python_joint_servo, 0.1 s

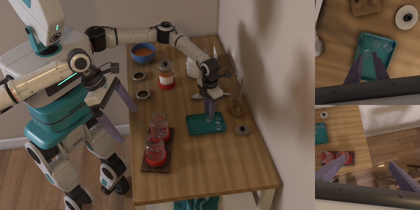R joints 127 26 -96 90 -73 80 -140, 518 -51 372, 38 18 -90, 43 -90 0, 128. L joints 79 56 -85 73 -95 85 -95, 528 420 55, 0 1 -100, 93 -37 0, 29. Torso joints 350. Base. Camera 1151 -548 1163, -52 53 -67, 76 64 -8
right.servo_j([2.214, 0.451, -1.680, 1.576, -1.272, 1.403, -2.438])
right.gripper.move(0.128)
left.servo_j([1.385, 0.980, -1.475, 1.281, -1.659, 1.488, -1.650])
left.gripper.move(0.029)
torso.move(0.350)
base.move(0.000, 0.000, 0.000)

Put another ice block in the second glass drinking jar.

right.servo_j([2.214, 0.452, -1.680, 1.577, -1.272, 1.403, -2.438])
left.servo_j([1.344, 0.971, -1.483, 1.268, -1.669, 1.440, -1.625])
